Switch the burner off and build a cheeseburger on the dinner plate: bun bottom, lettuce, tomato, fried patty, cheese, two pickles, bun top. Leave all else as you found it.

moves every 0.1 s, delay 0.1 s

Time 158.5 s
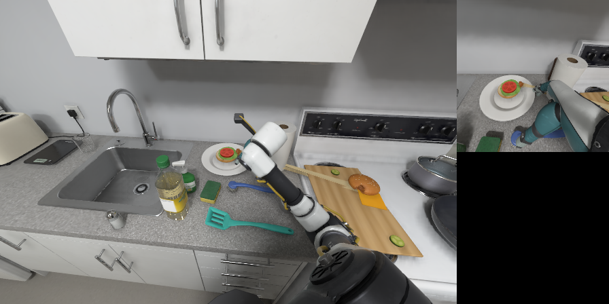C537 R515600379457587523548500588096t515488623i522605624m506595625r490541566l479539560e569613306 E467537

Ri494500499m501460455
Rm501482468
Ri499501500
Rm500498493
hold
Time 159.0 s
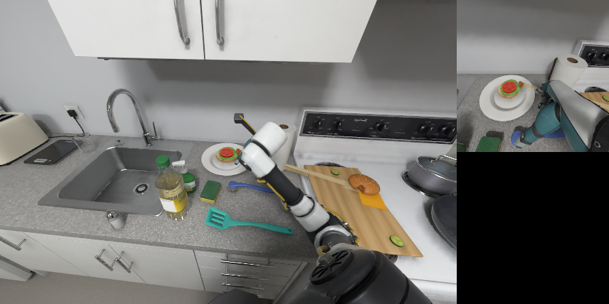C537 R515600379457587524548500588072t515488623i515606623m506544579r490541566l479539560e569613306 E467537

hold
B499498494
B496494482
B493489469
B490484457
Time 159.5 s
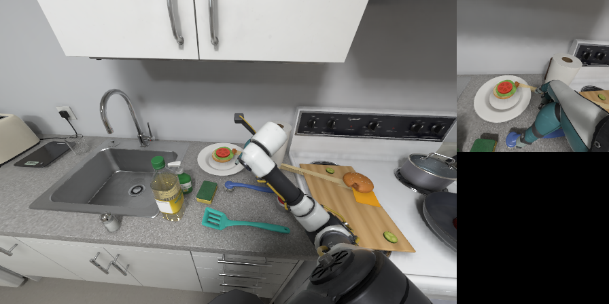C537 R516600379457587523548500588071t515488623i515606624m506543575r490541566l479539560e569613307 E467537

B487480446
B484478436
R499498498 B483476430
B482475427
B482474426
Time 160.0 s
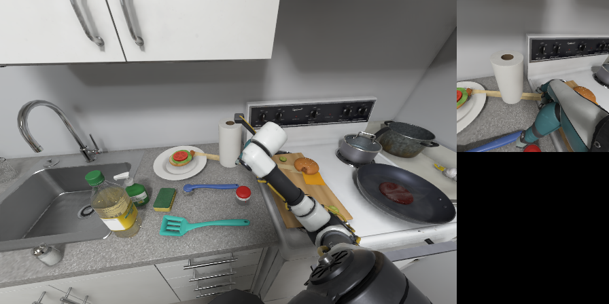C537 R515600379456587523548500588071t515488623i515606624m506543575r490541566l479539560e566613308 E467537

B482475427
B483476432
B485479440
B488482448
B491486458
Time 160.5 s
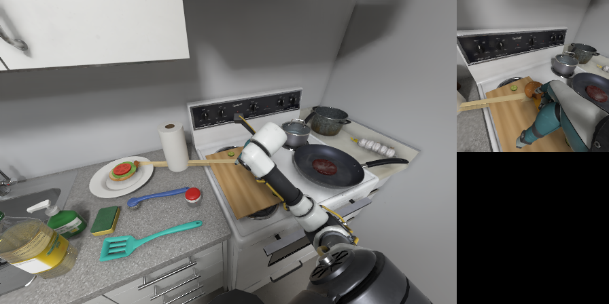C537 R515600379456587523548501588071t515488623i515606624m506543575r490541566l479539560e564613308 E467537

B494490472
R496499501500500500500 B497495486
hold
hold
hold
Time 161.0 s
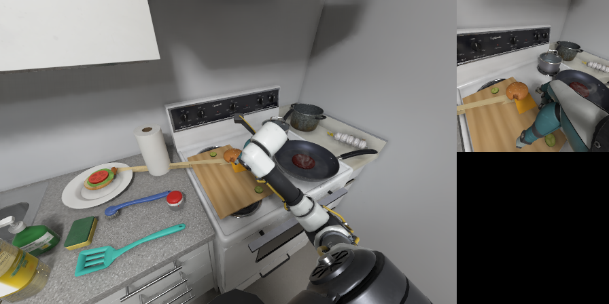C537 R515600379456587524548500588071t515488623i515606624m506543575r490541566l479539560e568613306 E467537

hold
hold
hold
hold
hold
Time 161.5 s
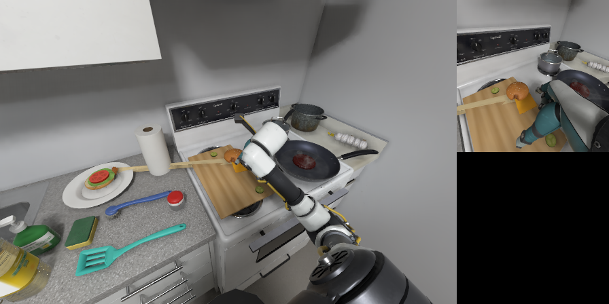C537 R515600380456587523548501588071t515488623i515606624m506543575r490541566l479539560e569613306 E467537

R504501507499501498500
R511504516499502496500
R520507524498504493500
R526508527497505491500
R534507529495506489500
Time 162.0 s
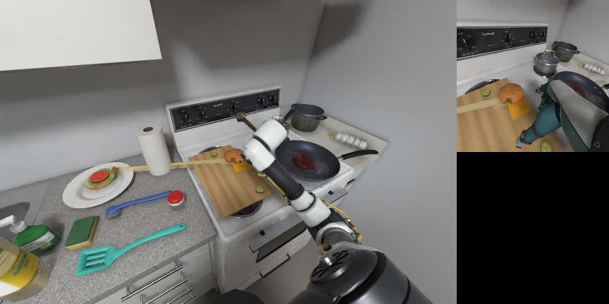C537 R522603387463590523551499586071t515488623i515606624m506543575r490541566l479539560e570611308 E467537

R540506529494507488500
R545505528493508487500
R547505525492509487500
R549505523491509488500
R550505522490508489500
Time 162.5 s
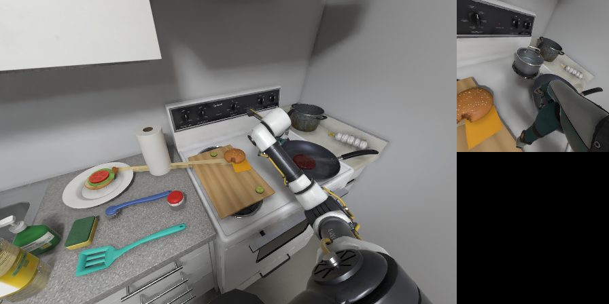C537 R544607401485598514562498579071t515488623i515606624m506543575r490541566l479539560e569605314 E467537

R550502522492506491500
R550499521494505492500
R552496518496504493500
R554495514497503494500
R554497510497503494500
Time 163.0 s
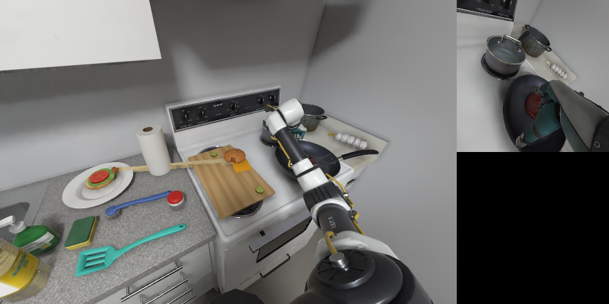C537 R571608412499600501568499573071t515488623i515606624m506543575r490541566l479539560e568597321 E467537

R553500507498503495500
R548507504498502496500
R542514501499502497500
R528522499499502498500
R515526498
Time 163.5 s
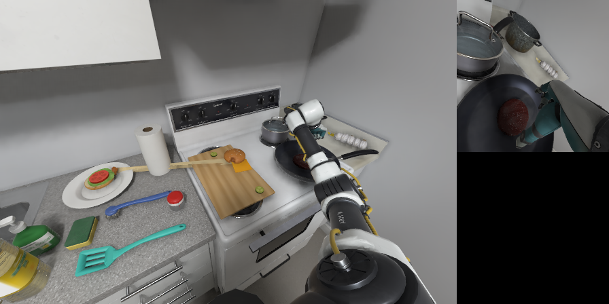C537 R596613415506600497571498570071t515488623i515606624m506543575r490541566l479539560e573590322 E467537

R505526498
R501521498
R500511498
hold
hold
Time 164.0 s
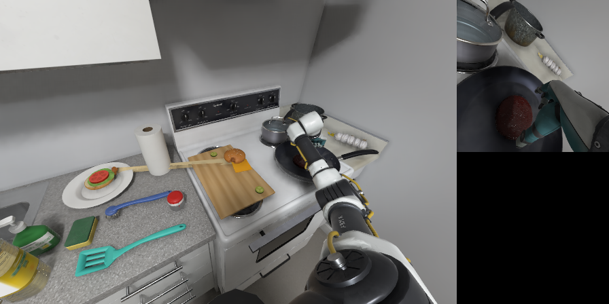C537 R598624415506600496572498570071t515488623i515606624m506543575r490541566l479539560e575593319 E467537

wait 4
R500498498
R501498497
hold
hold
R499498498
hold
R499501499499500500500
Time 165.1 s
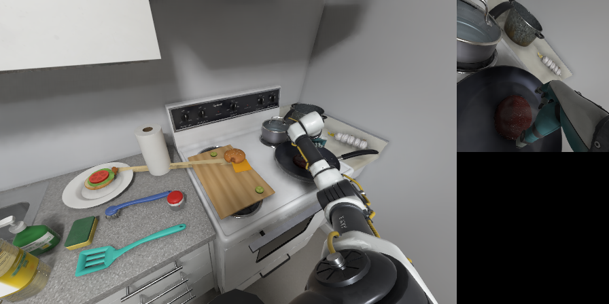C537 R599623414506600497572498570071t515488623i515606624m506543575r490541566l479539560e575593319 E467537

R500508501498500502500
R501513502497500504500
R502516502495500505500
R502516502495500505500
R502515501496500505500
